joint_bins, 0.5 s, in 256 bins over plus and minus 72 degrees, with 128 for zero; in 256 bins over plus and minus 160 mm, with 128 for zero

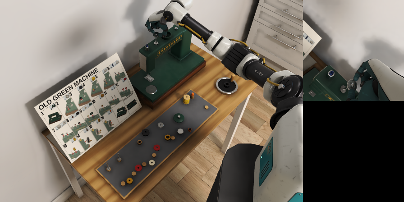R joints 34 53 65 44 -70 0, 498 -655 301, 0 0 -100, 94 -35 0, 12, tips 18 28 107, 17 65 108, 6 45 64, -10 42 56, -22 42 51. Torso joints 427. Base. Camera 261 391 1222, 15 -59 -80, -97 -24 0

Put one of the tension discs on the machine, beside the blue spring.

131 130 120 141 131 124 0 128 128 128 128 128 128 128 128 128 128 128 128 128 128 128 128 128 128 128
